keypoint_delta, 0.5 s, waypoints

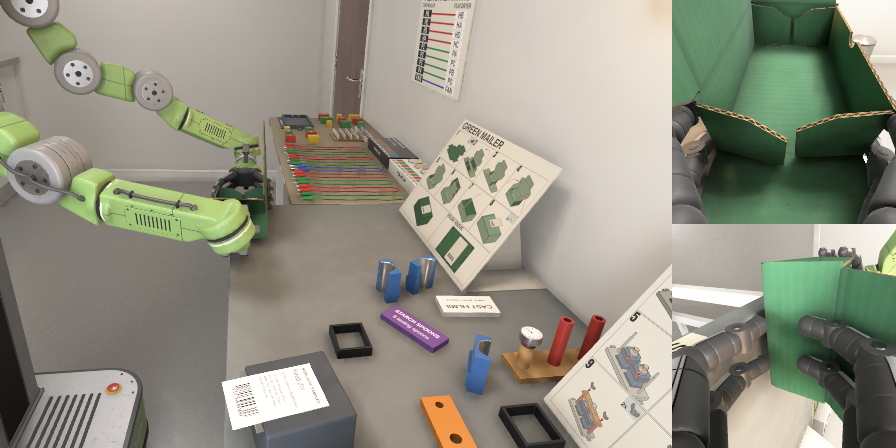R -189 458 937, -11 46 88, -6 -89 45, 23, tips 18 -20 147, 18 19 145, -18 18 145, -18 -20 146. L -208 471 1152, 15 31 -94, -99 1 -15, 123, tips 19 77 143, 18 -62 146, -18 -64 147, -18 77 145. Base. Camera 1353, 3 41 91, 100 -7 0

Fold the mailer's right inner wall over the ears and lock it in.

R497472522503547458500533490t500500500i500515504m500515504r500500500 L501501491511501504484503498t500484506i500544500m500544500r500453507 B500500500
